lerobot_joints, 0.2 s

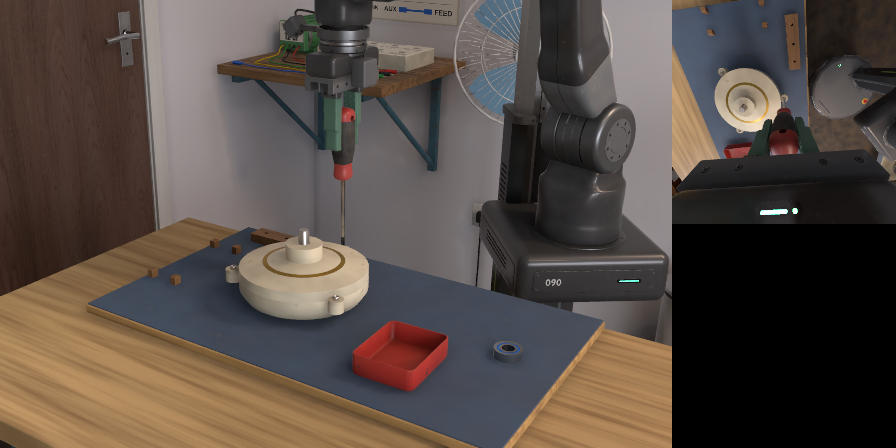R joints 54 27 75 0 78 -106, 296 -436 219, 0 0 -100, -79 62 0, 31. Torso joints 430. Camera 1434 -517 529, -93 6 -36, 6 100 1
{"j1.pos": 53.9, "j2.pos": 26.6, "j3.pos": 75.4, "j4.pos": -0.1, "j5.pos": 78.0, "j6.pos": -105.6, "grip.pos": 29, "t1.pos": 429.8}

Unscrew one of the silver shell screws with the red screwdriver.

{"j1.pos": 53.7, "j2.pos": 26.2, "j3.pos": 75.0, "j4.pos": -0.5, "j5.pos": 78.6, "j6.pos": -94.8, "grip.pos": 20, "t1.pos": 429.9}
